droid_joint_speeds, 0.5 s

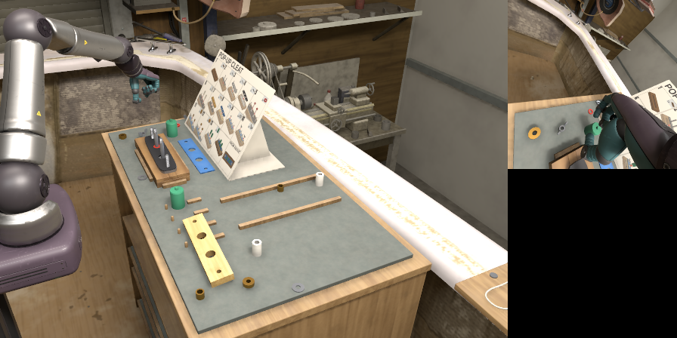R joints -69 44 -23 72 17 30 0, 447 549 152, 0 0 -100, 71 71 0, 19, tips 17 23 107, 17 70 108, 6 43 74, -10 40 66, -22 39 60. Torso joints 706. Base. Camera 153 -955 792, 36 77 -52, 91 -42 0

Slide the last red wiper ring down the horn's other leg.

[0.00, -0.01, 0.00, 0.02, 0.00, -0.01, -0.01, 0.80, 0.000, 0.000, 0.000, 0.000, 0.000, 0.000, 0.000, 0.000, 0.000, 0.000, 0.000, 0.000, 0.000, 0.000, 0.000, 0.000, 0.000, 0.183, 0.001]
